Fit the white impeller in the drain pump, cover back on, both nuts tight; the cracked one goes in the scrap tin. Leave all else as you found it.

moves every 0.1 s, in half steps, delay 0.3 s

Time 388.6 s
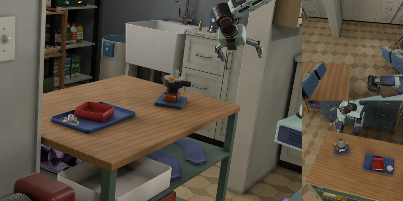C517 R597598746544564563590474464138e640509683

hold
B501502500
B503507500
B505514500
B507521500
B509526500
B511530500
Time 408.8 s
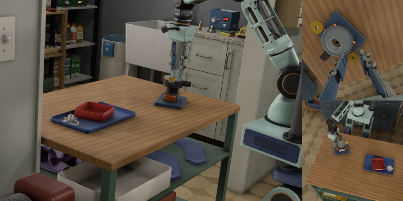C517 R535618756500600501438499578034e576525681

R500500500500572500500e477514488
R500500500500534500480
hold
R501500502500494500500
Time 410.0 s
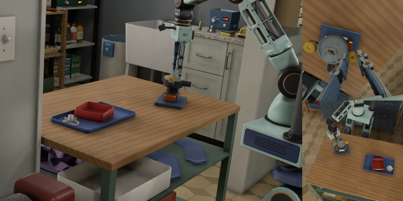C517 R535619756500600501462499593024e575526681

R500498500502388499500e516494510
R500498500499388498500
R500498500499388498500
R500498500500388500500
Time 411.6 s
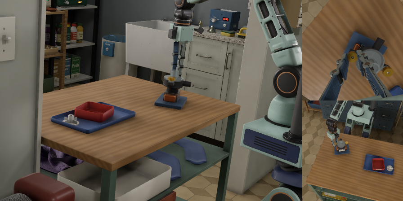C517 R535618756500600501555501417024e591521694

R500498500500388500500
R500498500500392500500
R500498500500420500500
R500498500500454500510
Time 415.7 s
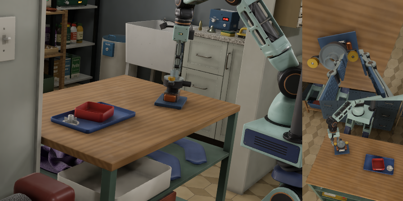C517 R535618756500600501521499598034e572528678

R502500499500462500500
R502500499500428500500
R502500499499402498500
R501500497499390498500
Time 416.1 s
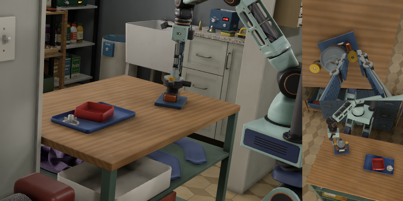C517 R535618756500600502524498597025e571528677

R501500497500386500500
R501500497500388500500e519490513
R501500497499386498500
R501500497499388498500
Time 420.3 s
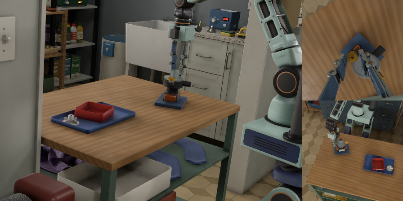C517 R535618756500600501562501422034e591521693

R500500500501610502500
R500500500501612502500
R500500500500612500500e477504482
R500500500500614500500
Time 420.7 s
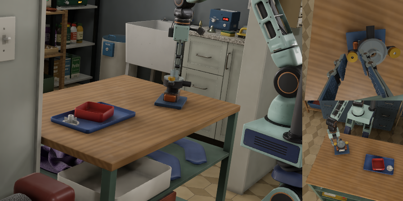C517 R535618756500600501484501401034e588522691

R500502500500612500500
R502500499500612500500
R500500500500612500500
R497500499500612500500
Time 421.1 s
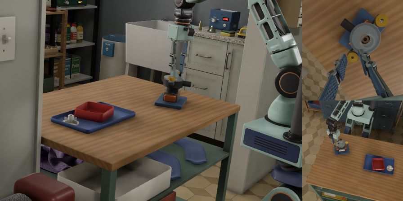C517 R535618756500600501416501446034e584522687

R500502500500612500500
R500500500501614502500
R500500500501614502500e477510480
R500500500500612500500
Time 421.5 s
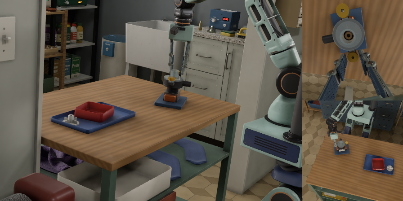C517 R535618756500600501403500526034e580524684

R500500500500610500500
R500500500500612500500
R500500500500606500500
R500502500500572500500
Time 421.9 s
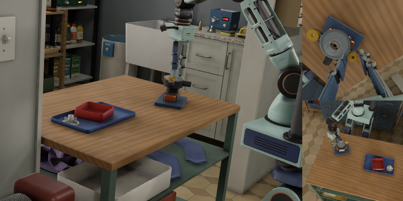C517 R535618756500600501455499589034e575526681

R500500500500532500480
hold
R500500500500494500500
R499502498500462500500
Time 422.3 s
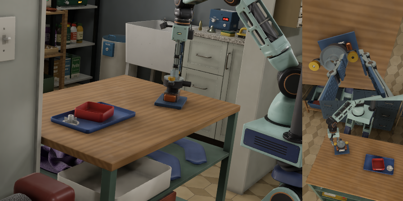C517 R535618756500600501525499597034e571528678

R500502500500428500500
R500502500500406500500
R500502500500400500500
R499502498500396500500e517492513
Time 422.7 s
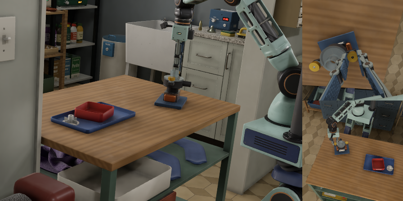C517 R535618756500600501518499598025e572528678

R499502498499394498500
R499502498499394498500
R499502498500396500500
R499502498500396500500
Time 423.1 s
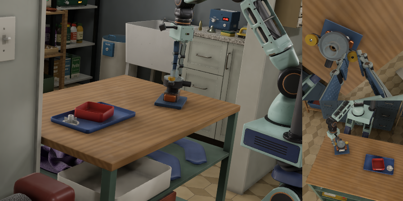C517 R535618756500600501448499585024e576525681

R499502498499396498500
R500502500499396498500
R500502500499396498500
R500502500499396498500
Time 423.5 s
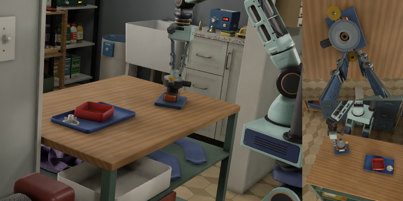C517 R535618756500600502406499533024e581523684

R500500500499394498500
R500500500499396498500
R500500500499398498500
R500500500499398498500e509498508
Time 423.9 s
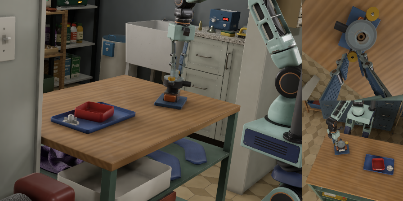C517 R535618756499600502415500448024e585522688

R500500500500396500500
R500500500500394500500
R500500500500394500500
R500500500500394500500
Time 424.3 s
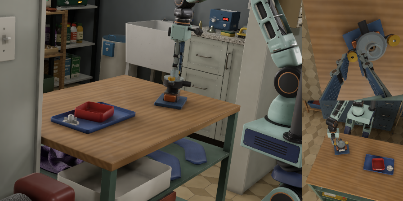C517 R535618756500600501475501403024e588522690

R500500500502396499500
R500500500502396499500
R500500500499396498500
R500500500499396498500
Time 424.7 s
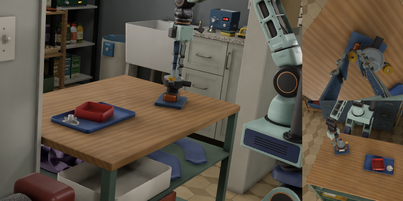C517 R535618756499600501551501414024e591521693

R500500500500394500500
R500500500500396500500
R500500500500404500500
R500494500500440500500e504498501
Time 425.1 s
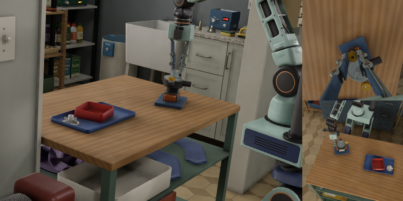C517 R535618756500600501594500465024e594521696

R500490500500478500500
R500492500
R500496500
hold
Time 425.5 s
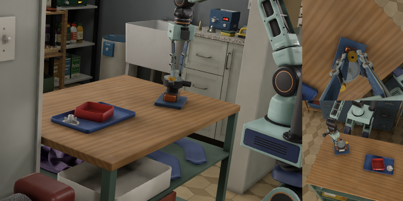C517 R535617756500600501592500538024e596521698

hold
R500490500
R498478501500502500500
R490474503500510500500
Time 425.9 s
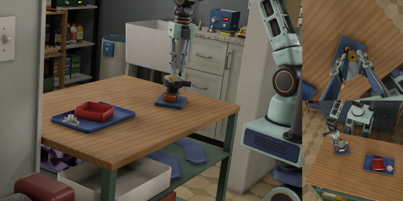C517 R535616756500600501592499540024e596521698

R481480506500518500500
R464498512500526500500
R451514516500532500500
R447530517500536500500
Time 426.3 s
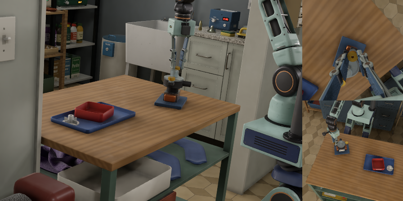C517 R534612756500600502593500537025e596521697

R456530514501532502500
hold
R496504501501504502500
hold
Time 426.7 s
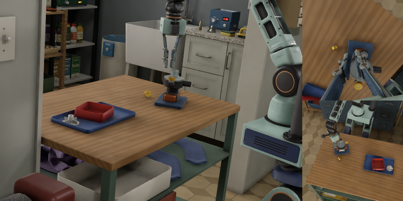C517 R525614760500600501599499515014e588526701

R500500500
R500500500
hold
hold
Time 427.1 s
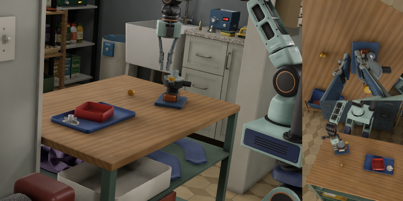C517 R522617760500600501600500508014e586528702

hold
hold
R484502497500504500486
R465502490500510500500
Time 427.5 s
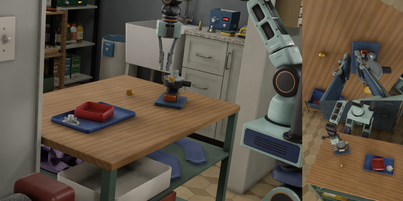C517 R522617760499600501600500508014e586528702

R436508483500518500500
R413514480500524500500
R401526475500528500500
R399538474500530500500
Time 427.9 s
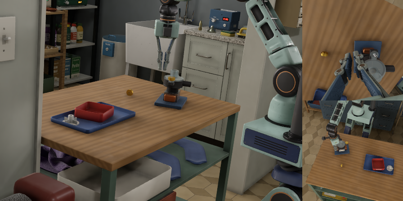C517 R518617759499600501600501504002e584530703

R408556475500530500500
R422570481501530502500
R450568489501524502500
R475560494501518502500
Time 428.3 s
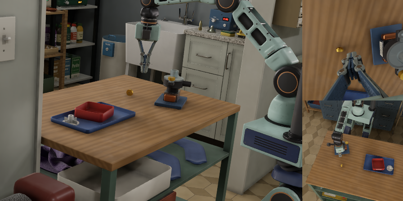C517 R498622755500600501599500484000e570542704

R491546499501510502500
R498534501
R501524502
R500522500
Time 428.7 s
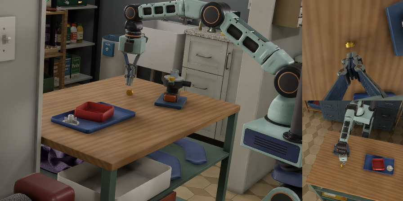C517 R486636752500600501594500466000e560555704

R500512500
hold
hold
hold
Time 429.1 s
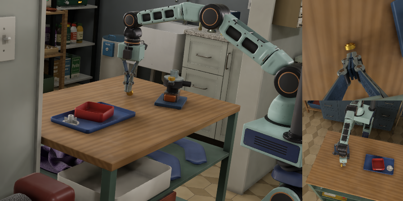C517 R486642752500600501594501465000e560556705

R500500500
R501500502
R502500506
R503500510
R506500511
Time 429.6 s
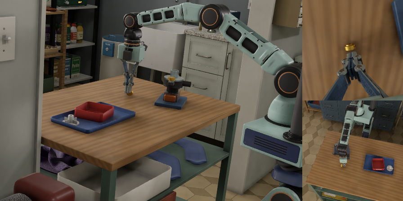C517 R486643752499600501594501465000e560556705

R506500511
R504500511
R504500513
R506500513
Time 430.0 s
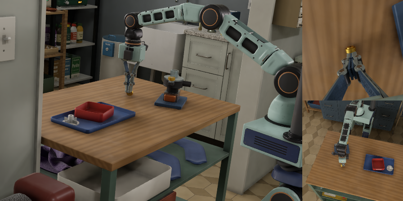C517 R487643754499600501594501465000e560556706

R506500511
R504500511
R502494508
R501480502
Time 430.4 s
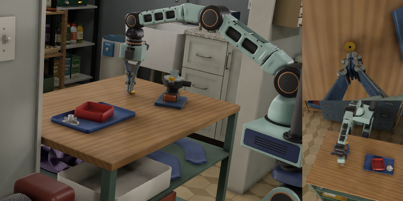C517 R488643756499600501594501465000e560557707

R495466491
R491458480
R490460476
R493466477
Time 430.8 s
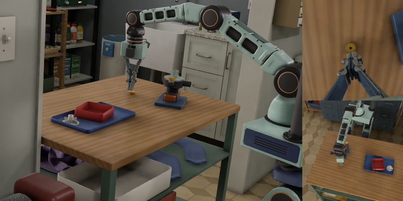C517 R489640757499600501594501465000e561557708

R495480485
R498492492
hold
hold
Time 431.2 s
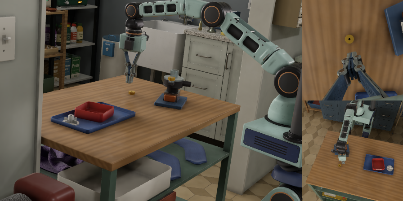C517 R487632753499600501594501465000e561554705

R503492497500506500536
R509484495500512500500
R522472489500520500500
R534466483498530501500
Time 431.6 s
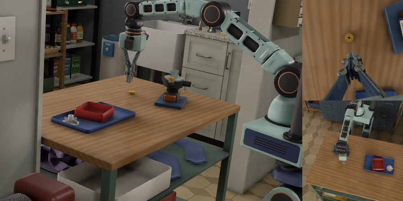C517 R487631752499600501594501465000e561553705

R543462478500536500500
R549464476500538500500
R548468474500536500500
R553468474499538498500
